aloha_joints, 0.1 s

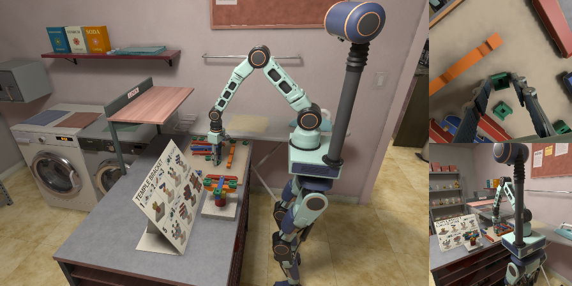R joints 4 38 3 112 -3 30 18, 483 -9 44, 0 1 -100, 29 96 1, 46. Torso joints 430. Base. Camera 182 1160 844, 22 -84 -50, -97 -24 -3
[0.066, 0.658, 0.052, 1.956, -0.052, 0.527, 0.314, 0.33, 0.430, 0.000, 0.000, 0.000]

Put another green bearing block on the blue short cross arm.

[0.062, 0.678, 0.050, 1.958, -0.053, 0.505, 0.316, 0.33, 0.430, 0.000, 0.000, 0.000]
